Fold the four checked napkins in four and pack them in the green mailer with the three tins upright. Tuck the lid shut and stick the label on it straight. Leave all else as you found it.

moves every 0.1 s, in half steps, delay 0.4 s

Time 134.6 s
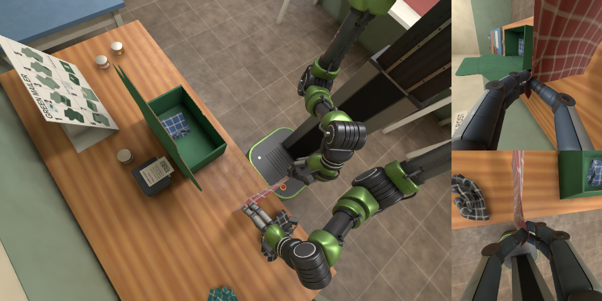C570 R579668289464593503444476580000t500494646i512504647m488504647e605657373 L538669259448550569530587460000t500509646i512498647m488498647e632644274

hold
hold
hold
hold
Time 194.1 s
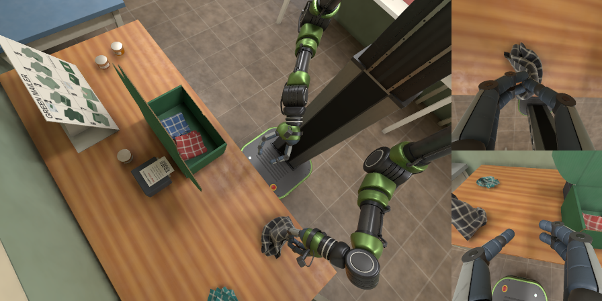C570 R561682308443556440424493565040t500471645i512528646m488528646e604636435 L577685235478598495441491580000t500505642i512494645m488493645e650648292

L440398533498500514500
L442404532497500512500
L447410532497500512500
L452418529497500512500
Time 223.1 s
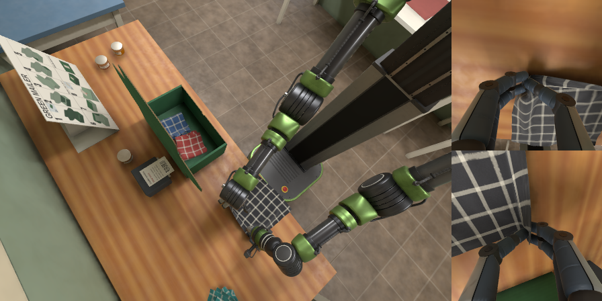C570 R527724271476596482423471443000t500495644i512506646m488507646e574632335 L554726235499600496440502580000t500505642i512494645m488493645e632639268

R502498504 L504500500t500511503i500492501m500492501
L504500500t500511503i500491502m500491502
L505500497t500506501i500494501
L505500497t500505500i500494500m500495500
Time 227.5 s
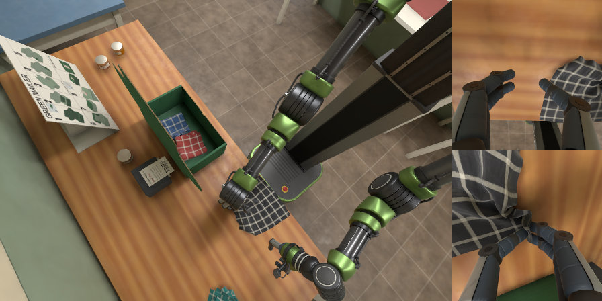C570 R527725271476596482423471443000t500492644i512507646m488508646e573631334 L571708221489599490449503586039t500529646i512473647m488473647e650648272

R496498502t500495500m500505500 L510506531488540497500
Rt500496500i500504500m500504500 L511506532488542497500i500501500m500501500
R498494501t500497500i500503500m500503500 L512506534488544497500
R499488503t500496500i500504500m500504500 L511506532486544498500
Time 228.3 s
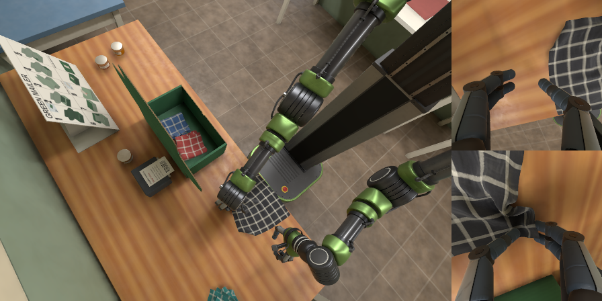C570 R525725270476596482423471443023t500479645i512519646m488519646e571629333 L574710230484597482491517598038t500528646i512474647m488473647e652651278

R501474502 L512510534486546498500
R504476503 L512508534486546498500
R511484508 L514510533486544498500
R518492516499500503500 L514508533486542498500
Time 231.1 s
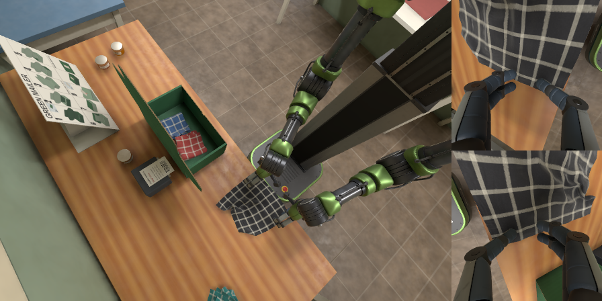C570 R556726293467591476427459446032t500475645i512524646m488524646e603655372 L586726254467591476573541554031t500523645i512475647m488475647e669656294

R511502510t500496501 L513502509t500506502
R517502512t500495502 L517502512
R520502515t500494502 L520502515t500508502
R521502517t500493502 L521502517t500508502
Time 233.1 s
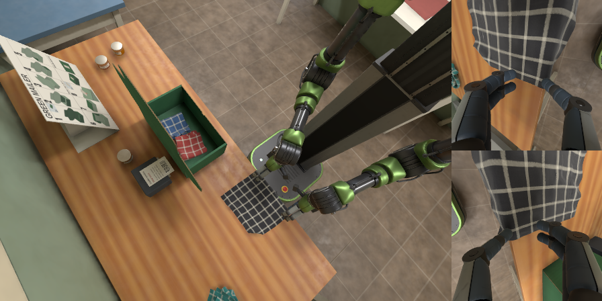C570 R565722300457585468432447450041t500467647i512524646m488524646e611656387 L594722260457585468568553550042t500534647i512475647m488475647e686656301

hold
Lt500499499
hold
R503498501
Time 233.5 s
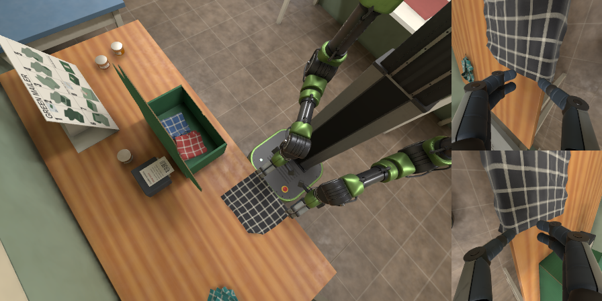C570 R566719301451579464436439453034t500473645i512524646m488524646e614656393 L596719261451579464564561547034t500526646i512475647m488475647e692655303

hold
hold
hold
hold
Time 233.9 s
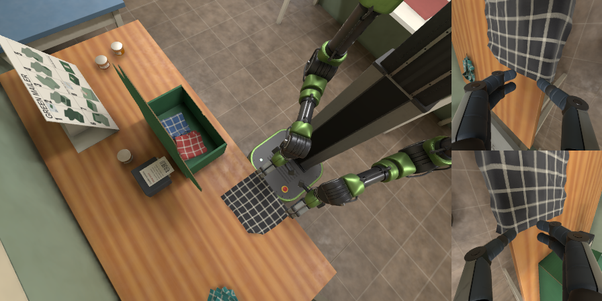C570 R566719301451579464436439453033t500474645i512524646m488524646e614656393 L596719261451579464564561547033t500525645i512475647m488475647e693655304

R501500502
hold
R504502505497500504500t500498500i500503500m500502500 L504500505497500504500t500502500i500498500m500498500
R516510515492500511500 L515508513492500511500
R530520526485500520500t500496500i500504500m500504500 L532520525485500520500t500504500i500496500m500496500
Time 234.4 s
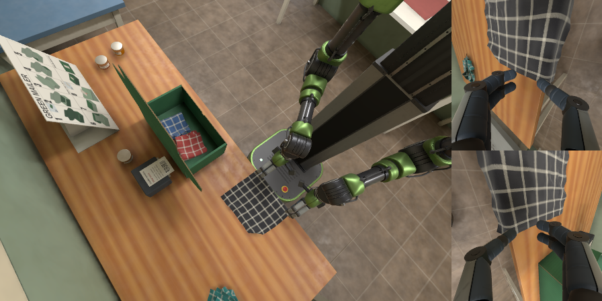C570 R566719301451579464436439453033t500474645i512524646m488524646e614656393 L596719261451579464564561547033t500525645i512475647m488475647e693655304

R543528539479500530500 L546530536479500530500
R549534543472500535500t500496500i500504500m500505500 L553534541473500537500t500505500i500496500m500496500
R546538540471500538500t500497500 L547536538471500538500
R535540532471498538500t500495500i500505500m500505500 L538538529471500538500t500505500i500496500m500496500
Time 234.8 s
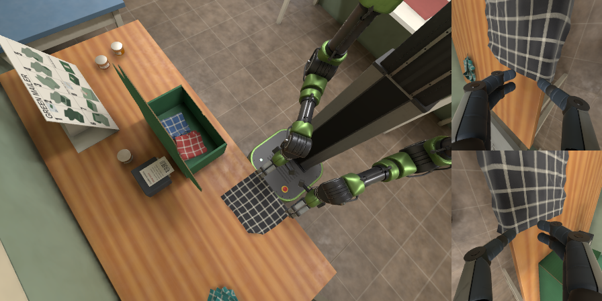C570 R567720302448577462438436454036t500473645i512526646m488526646e615656398 L597720262449577462562564546036t500527645i512474647m488474647e697654305

R520542519471498538500 L521542517471500538500
R508542507471498536500t500495500i500505500m500504500 L510544506472500540500t500504500i500495500m500495500
R500544500472498535500t500497500m500503500 L501544502473502537500
R498542496473498533500t500496500i500505500m500505500 L496542500475502536500t500504500i500495500m500495500
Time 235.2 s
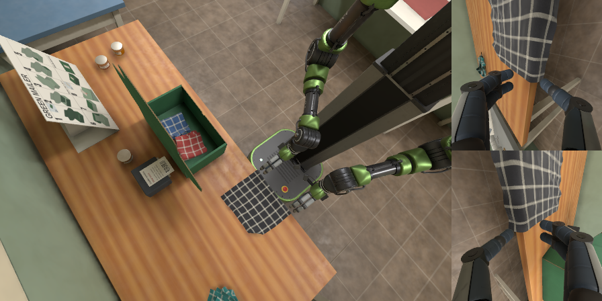C570 R575725308434559453453419465045t500469645i512530646m488531646e614653411 L604725268435559451547581535045t500532645i512470647m488470647e713649304

R497536495478500528500i500503500 L493534499481502529500
R495528494483500521500 L490528498486502522500
R485518487m500501500 L482518491
R474512482 L474512483
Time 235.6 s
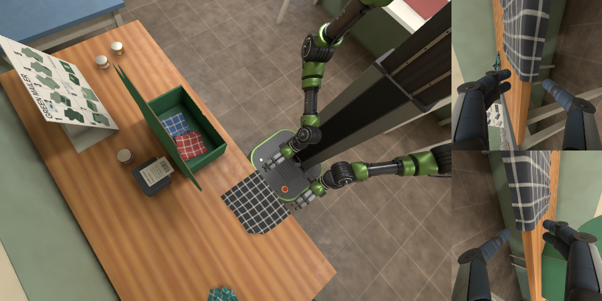C570 R575732309424535445472406479054t500464645i512535646m488534646e610653411 L606732268425535443528594520054t500536645i512465647m488465647e714649298

R463506473 L466508474
R458504471 L459504469
R462502471 L461502470
R469500477 L467498476
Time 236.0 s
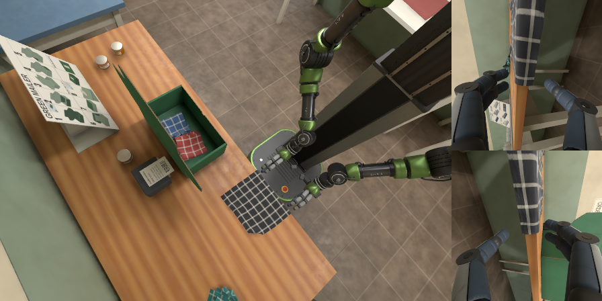C570 R574736308421521442483402488059t500462645i512537646m488538646e610654405 L604736268421521442517598513059t500538645i512463647m488463647e709651298

R482494486 L482494486
R492486493 L491486495
R498480501 L499480498
R502476504 L504476503
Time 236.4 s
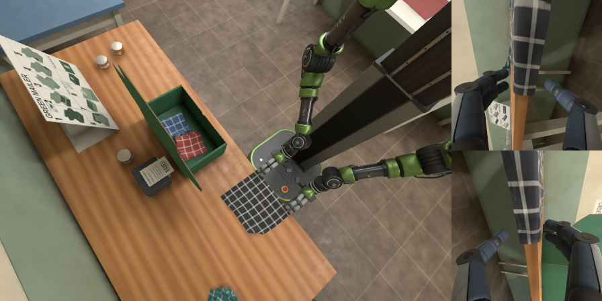C570 R567737303421521442483402488059t500462645i512537646m488538646e612655401 L597737263421521442517598513059t500538645i512463647m488463647e703653301

R508478507 L510478506
R514482511 L514482511
R518484514 L518484514
R517482512 L517482512
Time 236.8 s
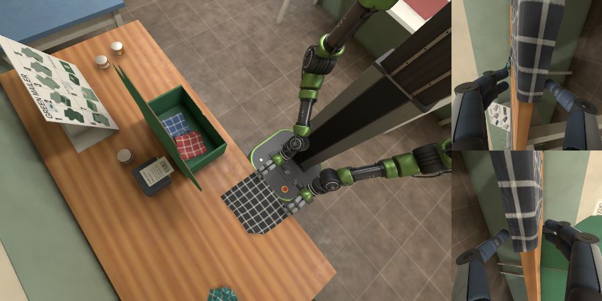C570 R566735302421521442483402487059t500462645i512537646m488538646e612655402 L596735261421521442517598513059t500538645i512463647m488463647e704652302

R513480509 L511480510
R510480506 L510480506
R505480506 L506480504
R504484503 L504482503
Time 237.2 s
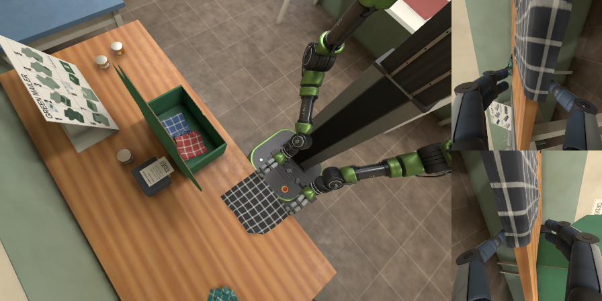C570 R568732303421521442483402487059t500462645i512537646m488538646e612654405 L598732263421521442517598513059t500538645i512463647m488463647e708651301

R503488501
hold
hold
hold
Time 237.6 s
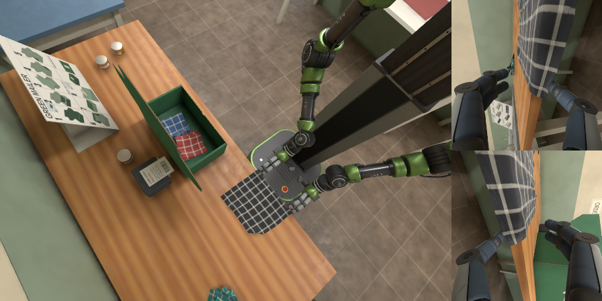C570 R569728305421521442483402487059t500462645i512537646m488538646e611654408 L599728264421521442517598513059t500538645i512463647m488463647e711650301

hold
hold
R500500500
L500500500
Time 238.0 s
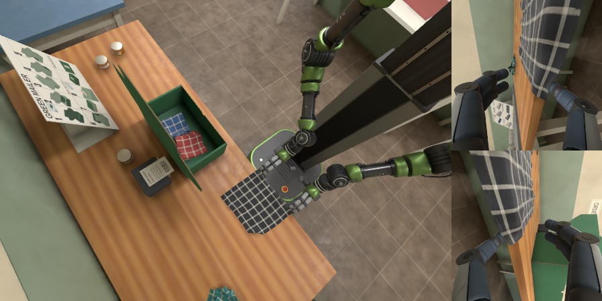C570 R570727304421521442483402487059t500462645i512537646m488538646e611654408 L599727264421521442517598513059t500538645i512463647m488463647e711650301

hold
R500500500
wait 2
Rt500501500 Lt500499500i500501500m500501500
R501498502t500504500i500497500m500497500 L501498502t500496500i500503500m500503500
Rt500503500 Lt500497500
Ri500498500m500498500 L504496503m500502500
R503498501t500506499i500495500m500495500 Lt500494499i500505499m500505499
R504498503t500501500i500499500m500499500 Lt500499500i500501500m500501500
Rt500503500i500497500m500497500 Lt500496500i500503500m500503500
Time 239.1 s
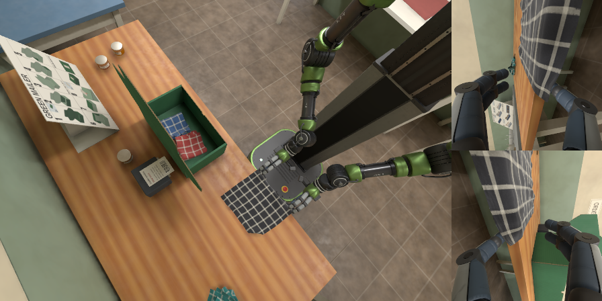C570 R569727304421521442483402488056t500464645i512536646m488537646e611654408 L599727264421521442517598513056t500536645i512464647m488464647e711650301

Ri500498500m500497500 Lt500499501m500502501
Rt500503500m500498500 Lt500497500m500502500
Ri500497500m500497500 Li500503500m500503500
Rt500502500i500498500 L501498502t500498500i500502500
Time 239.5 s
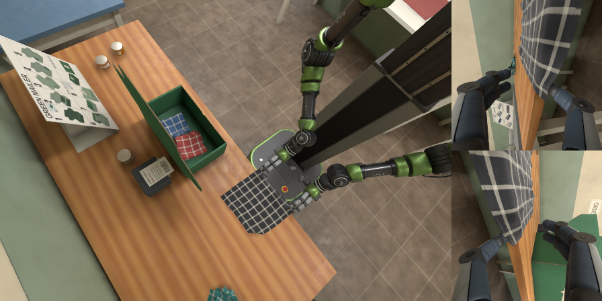C570 R570727305421521442483402487049t500467645i512533646m488533647e611654409 L600727264421521442517598513049t500533645i512467646m488467646e712650301

R501498502t500505499i500496499m500495499 Lt500495499i500504499m500504499
Rt500501500i500499500m500499500 Lt500499500i500501500m500501500
Rt500504500i500497500m500497500 Lt500496500i500503500m500503500
Rt500499501i500499501m500500501 Lt500502501i500501501m500500501
Rt500501500i500500501m500499500 L503500501t500499500
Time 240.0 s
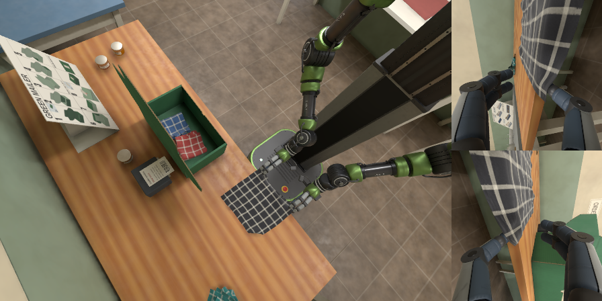C570 R570727305421521442483402487042t500470645i512530646m488530646e611654409 L600727265421521442517598513042t500529645i512470646m488471646e712650300

R503498501t500504499i500497499m500496499 L503498501t500496499i500503499m500503499
Rt500501500i500499500m500499500 L504500503t500499500i500501500m500501500
R504500503t500503499i500497499m500497499 L504500503t500497499i500503499m500504499
R504504503t500502501i500498501m500498501 L504504503t500498500i500502500m500503500
R504506505t500503500i500496500m500496500 L504504503t500497500i500504500m500505500
R505506502t500503501i500496501m500496501 L504506505t500497501i500504501
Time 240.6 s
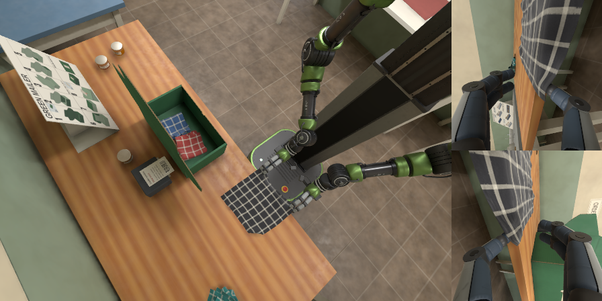C570 R570727305421521442483402487036t500474645i512527646m488526646e611653409 L600727265421521442517598513036t500526645i512473646m488473646e712650300

R505506502t500504500i500495500m500495500 L504506505t500497501i500504501m500504501
R505506502t500504500i500495500m500495500 L504506505t500496500i500505500m500504500
R504506505t500501500i500499500m500499500 L504504503t500496500i500505500m500505500
R504506505t500504499i500496499m500497499 L504504503t500495500i500506500m500506500
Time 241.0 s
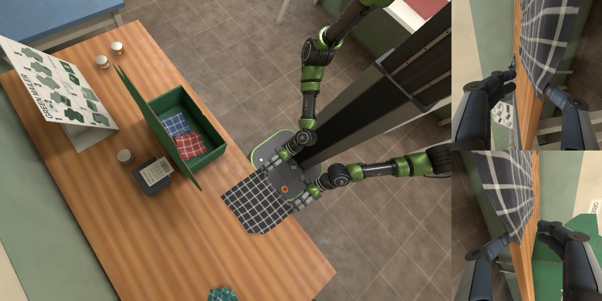C570 R571727305421521442483402487031t500476645i512524647m488524646e611654409 L600727265421521442517598513030t500523645i512476646m488477646e712650300

R504506505t500503500i500496500m500497500 L504506505t500499500i500501500m500501500
R504504505t500504500i500495500m500495500 L504506505t500496499i500504499m500503499
R504504505t500504500i500495500 L504506505t500497500i500504500m500504500
R504504505t500504500i500495500m500495500 L505506502t500496500i500505500m500505500
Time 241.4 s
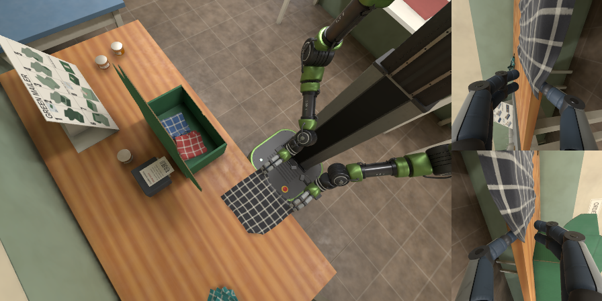C570 R571729306421521442483402488023t500480645i512520647m488520647e610654409 L601728266421521442517598513021t500519645i512481647m488481647e712650300

R504506503t500504500i500495500m500495500 L505506502t500496500i500505500
R505506502t500504500i500495500m500495500 L506506504t500496500i500505500m500505500
R505506502t500504500i500495500m500495500 Lt500496500i500505500m500505500
Rt500504500i500495500m500495500 L504504503t500496500i500505500m500505500
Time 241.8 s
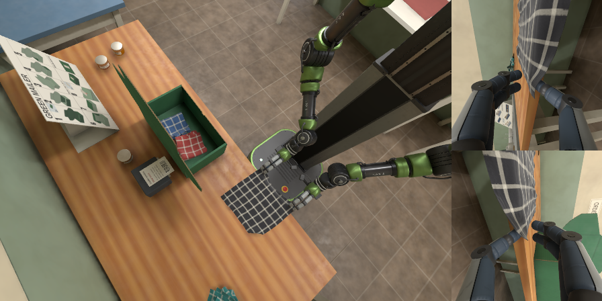C570 R572729306421521442483402488014t500484645i512515647m488515647e610654409 L602729266421521442517598513013t500515645i512485647m488485646e712650299

R502502504t500504500i500495500m500495500 Lt500496500i500505500m500505500
Rt500504500i500495500m500495500 Lt500496500i500506500m500505500
R501500502t500504500i500495500m500495500 Lt500496500i500505500m500505500
Rt500504501i500494500m500495500 Lt500496501i500506500m500506500
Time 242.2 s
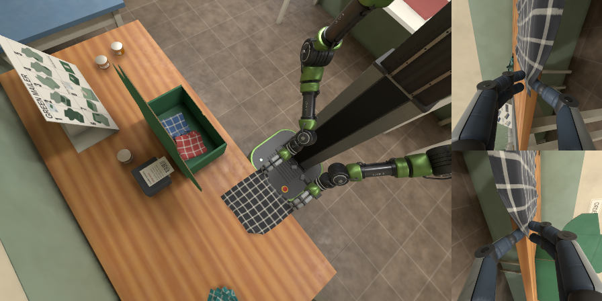C570 R573730307421521442483402487003t500489645i512509647m488510647e610654408 L603730267421521442517598513003t500511645i512491647m488490647e712650299

Rt500505500m500495499 Lt500495500i500505499
Rt500506499m500495499 Lt500497498i500504498m500504498
Rt500506497i500494497m500495498 Lt500492497i500508497m500508497
Rt500509496i500491496m500492497 Lt500489495i500511496m500510496
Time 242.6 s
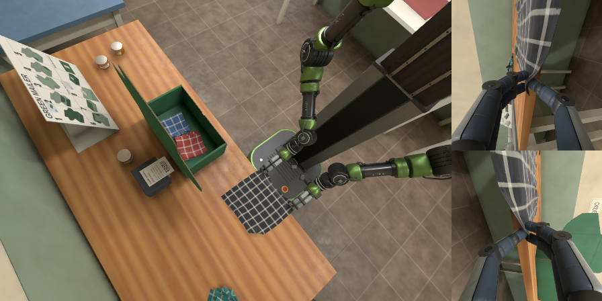C570 R573731307421521442483402488000t500492646i512505647m488505647e610654409 L603731267421521442517598513000t500508646i512495648m488494647e712650299

Rt500512494i500489495m500490496 Lt500488494i500511495m500511495
Ri500489495
Lt500488495
Rm500491496
hold
R500496500 L501494502
R497486499501498497500 L498486501502500499500
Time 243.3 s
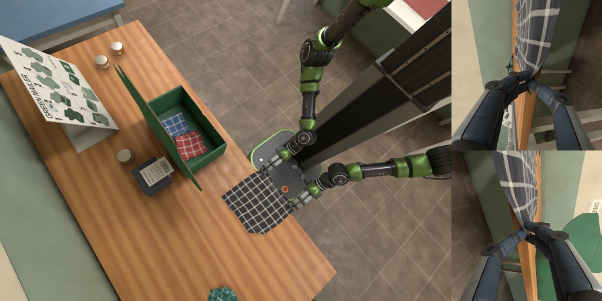C570 R573731307421521442483402487000t500493646i512504648m488503648e610654409 L603731267421521442517598513000t500507646i512497648m488496648e712650299

R496476497503498496500 L497476499503500496500
R494466496502500495500 L494466496
R490456494504500494500 L490456494504500494500
R486444489504500494500 L487446491504500494500
R477432484506500493500 L480432485506500493500
R469420477506500493500 L472418478506500493500
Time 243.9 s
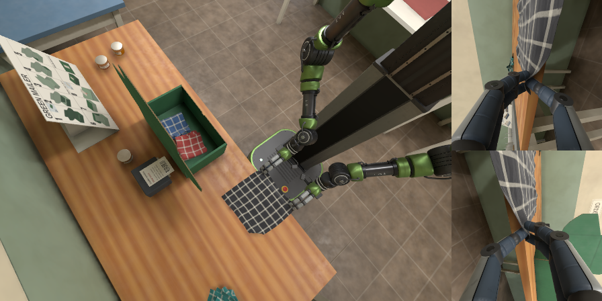C570 R572728307422523442482403486000t500493646i512504648m488503648e610653410 L602728266422523442518597514000t500507646i512497648m488496648e714649299

R462408471507500492500 L465408472507500492500
R459400469507500492500 L459400471506500490500
R459398469506500490500 L457398470508500489500
R459400471508500489500 L457398470508500489500
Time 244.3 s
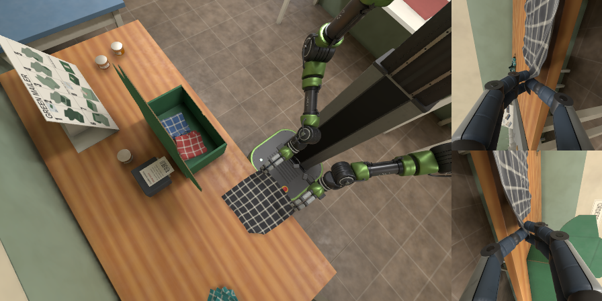C570 R569718304423528442477404484000t500493646i512504648m488503648e613652413 L599717264423527443522596516000t500507646i512497648m488496648e716648302

R464402475508502489500 L459402469506502490500
R467402478506506490500 L460404472506504490500
R472402482504508489500 L461402474505506491500
R471400485504508489500 L460400477505508491500
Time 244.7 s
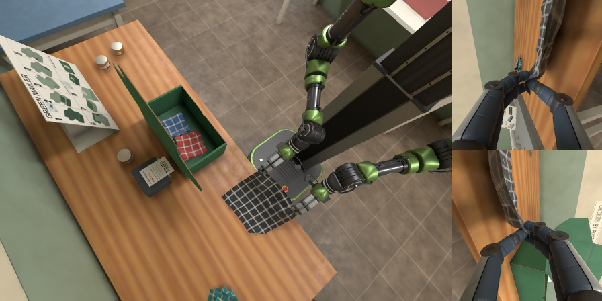C570 R562701299425535444472406479000t500493646i512504648m488503648e616653411 L592701259425535444528594521000t500507646i512496648m488496648e712649306

R471402490506510488500 L459402479505510491500
R472406493506510488500 L458406482506512490500
R476420496507512486500 L459420484506512490500
R482436500507512486500 L457436485508514489500
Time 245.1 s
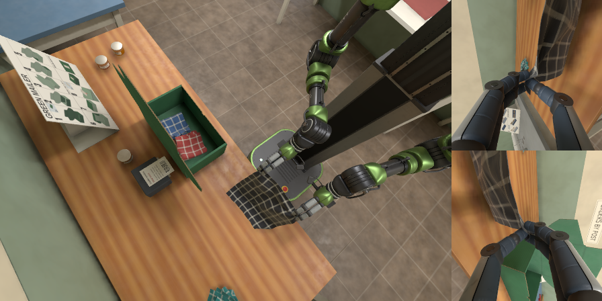C570 R557685296426541447465409477000t500493646i512504648m488503648e616655404 L586685255425541448534591523000t500507646i512496648m488496648e703652306

R488456503503514483500 L458456487506518490500
R496472506498518481500 L455472488504522494500
R503484512492522479500 L455484493501528497500
R510490517489526477500 L452490496500534500500
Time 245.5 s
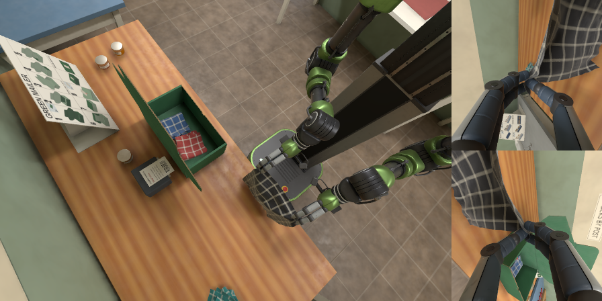C570 R553671295426549453457413476000t500493646i512504648m488503648e614656394 L579672252424547455541588524000t500507646i512496648m488496648e690655303

R517492521486528476500 L451492499500540500500
R520492524484530472500 L449494500500544500500
R521494525484530472500 L450496502500546500500
R522496523485530469500 L451498503500544500500
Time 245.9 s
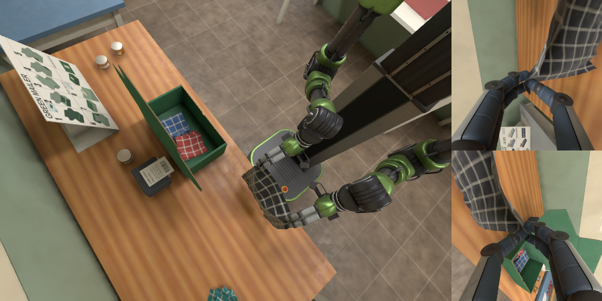C570 R552668296428556460445418484000t500493646i512504648m488503648e612656390 L570668250420550468546587519000t500507646i512496648m488496648e680656299

R522496518486532471500 L455498504500544500500
R524498513487532473500 L457498503500542500500
R528498507489534477500 L459498502500542500500
R531498501489534477500 L461498501500542500500
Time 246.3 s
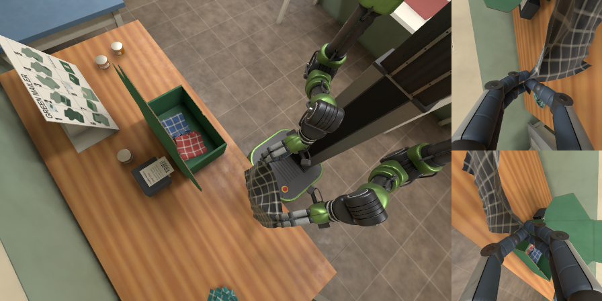C570 R556667300431565467431428502000t500494646i512504648m488503648e613656390 L562668251414550489550587507000t500507646i512497648m488496648e671656295

R535498494489536477500 L463498502500542500500
R537498489489534477500 L466498503500540500500
R538498486491534476500 L467498505500540500500
R535498486491534476500 L469498506500540500500
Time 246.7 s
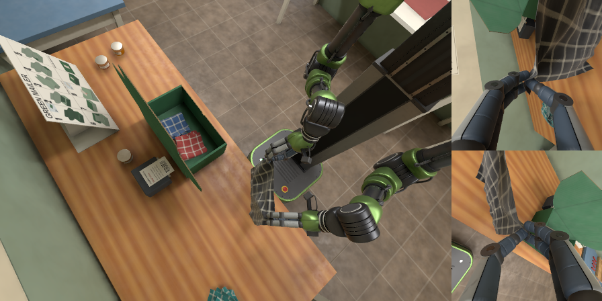C570 R560667302436573475423439521000t500494646i512504648m488503647e612656389 L554667252414550510550587494000t500507646i512497648m488495648e663655289

R534498484492534477500 L472498507498540501500
R533498480492534479500 L476498509500540500500
R533498476493536481500 L477500511500540500500
R533500471495538480500 L478500510500540500500
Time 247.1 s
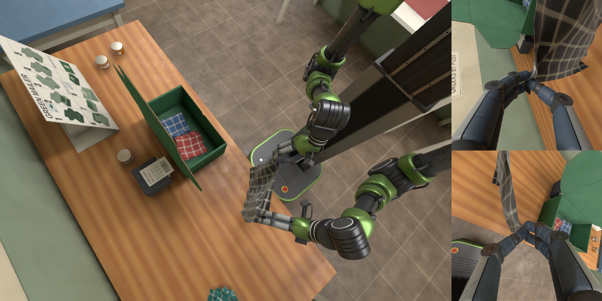C570 R566667300442580483422452539000t500494646i512504648m488503647e611656387 L548668253419550530547587483000t500507646i512497648m488495648e654652283

R533500471495538480500 L479502512500540500500
R532502469495538480500 L479502512500538500500
R532502469495536480500 L481502511500536500500
R531502472496534482500 L483502510498534501500
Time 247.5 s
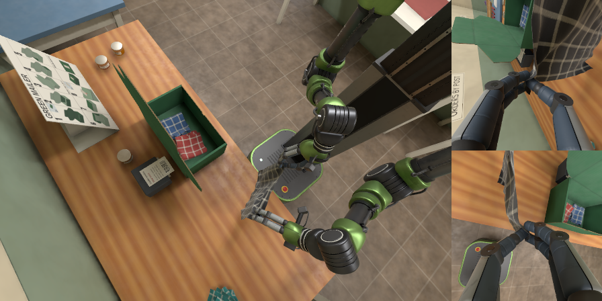C570 R571667296449586492427462557000t500494646i512504648m488503647e610656382 L544668255428550548542587473000t500507646i512497648m488495648e647649278

R526502475495530485500 L485500510498530501500
R522502481497524488500 L489500510500526500500
R516500486498518492500 L493500508500518500500
hold
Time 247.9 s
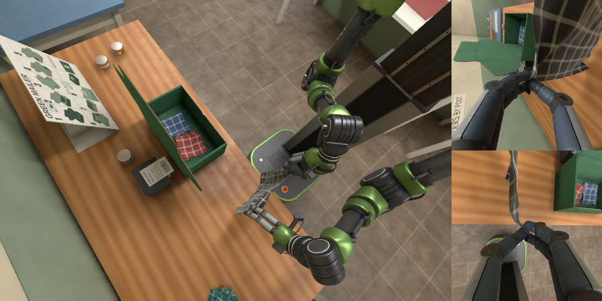C570 R576668291458591499437472572000t500494646i512504648m488503647e608656376 L541668256440550563535587464000t500507646i512497647m488495648e639645273

R505498497499504498500
hold
hold
hold
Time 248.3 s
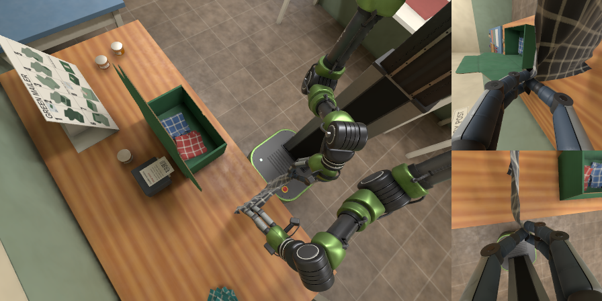C570 R579668288464593503445476580000t500494646i512504648m488503647e608655373 L540669258448550569530587460000t500507646i512497647m488495648e635642271

hold
hold
hold
L501498502
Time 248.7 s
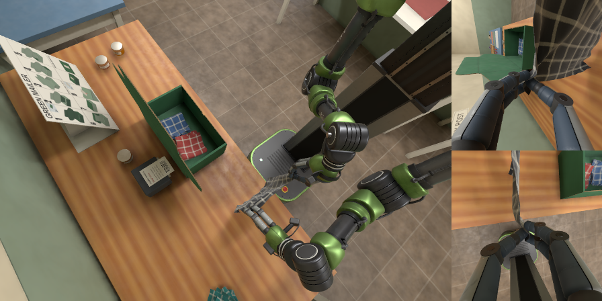C570 R580668288464593503445476580000t500494646i512504648m488503647e608655373 L540669258448550569530587460000t500507646i512497647m488495648e635642271

hold
hold
hold
hold
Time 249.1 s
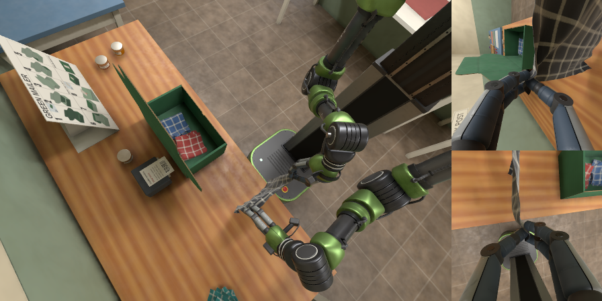C570 R579668288464593503445476580000t500494646i512504648m488503647e608655373 L539669258448550569530587460000t500507646i512497647m488495648e635642271

hold
hold
hold
R496506511502500499500 L496506511
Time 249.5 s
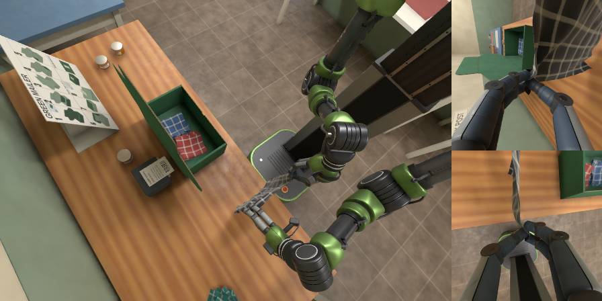C570 R579668288464593503445476580000t500494646i512504648m488503647e608655373 L539669258448550569530587460000t500507646i512497647m488495648e635642271

R489514519504500498500 L489514519
R481524529505502497500 L482522528
R476528533507502497500 L476528533
R475532536509502496500 L475530536
R475532536509502496500 L474532539
R475534536509502496500 L476532538
